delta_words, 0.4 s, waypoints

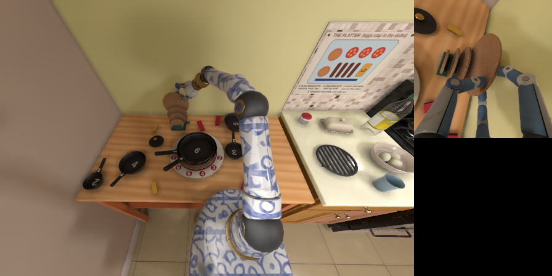R -149 494 701, -62 71 33, 22 -24 95, 30, tips 0 -1 140, 30 16 148, -30 16 148. Base. Head 0 52. Camera 707, 0 78 62, 100 0 0

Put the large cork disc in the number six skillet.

R right 16 up 63 near 5 tipnear 1 cw 1 tipleft 17 open 8t500510493i500503497m501505497 B500500500
